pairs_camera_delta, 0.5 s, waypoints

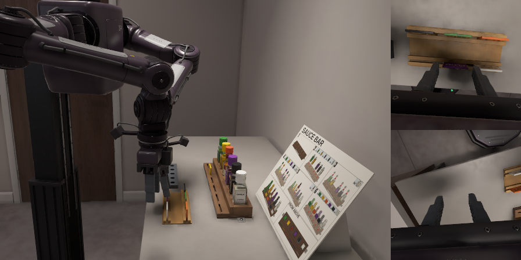R -102 150 833, -3 96 27, 11 -27 96, 44. L -93 189 1120, 18 94 29, 7 28 -96, 58. Base. Camera 1432, 3 -96 -27

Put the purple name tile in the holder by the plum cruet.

R: position x=+0 y=+0 z=+0 | L: position x=-1 y=+27 z=+8 rotation rx=+0.0 ry=+0.3 rz=+0.2 | base forward=+0 left=+0 turn_left=+0.0
